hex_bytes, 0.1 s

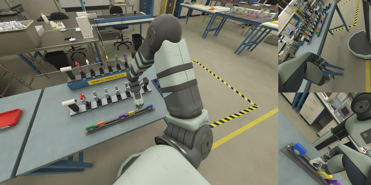R 6 519 312, 0 100 -1, 30 -1 -95, 4, tips 12 28 105, 20 43 106, 5 46 105, -8 34 52. L -457 443 -283, -2 99 -12, -20 -12 -97, 30, tips 13 -18 104, 17 -60 105, 3 -60 105, -11 -61 103. Base. Head -41 50. Camera 602, 0 77 64, 100 0 0

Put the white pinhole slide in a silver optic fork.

7877C47828037F98E1FFF8008008008008008008008008008008007F4800800800800800800A24800800800800800800800800800800800800800800800800800
